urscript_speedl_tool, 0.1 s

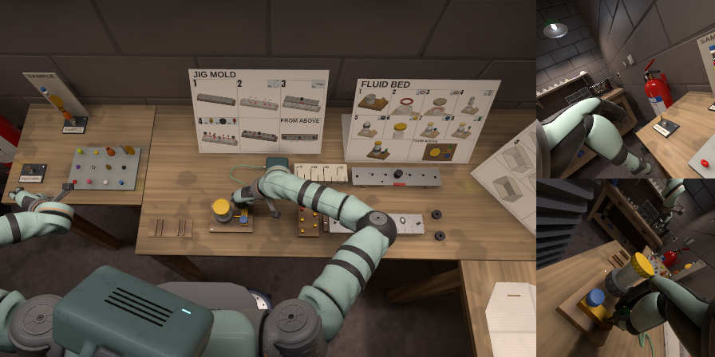R -80 1115 364, -3 100 0, -100 -3 5, 7, tips 14 28 104, 20 45 105, 5 49 105. L -655 1001 355, -26 87 42, 92 35 -15, 72, tips 13 3 105, 19 -82 106, 5 -82 105. Base. Camera 1187, 0 93 38, 100 0 0

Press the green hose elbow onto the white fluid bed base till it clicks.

speedl(in_tool([0.000, 0.000, 0.000, 0.00, 0.00, 0.00]), a=5) # right
rq_move(255) # right
set_thumb([0.000, 0.000, 0.000]) # right
set_index([0.000, 0.000, 0.000]) # right
set_middle([0.000, 0.000, 0.000]) # right
speedl(in_tool([0.000, 0.000, 0.000, 0.00, 0.00, 0.00]), a=5) # left
rq_move(26) # left
set_thumb([0.000, 0.000, 0.000]) # left
set_index([0.000, 0.000, 0.000]) # left
set_middle([0.000, 0.000, 0.000]) # left
set_base([0.000, 0.000, 0.00])
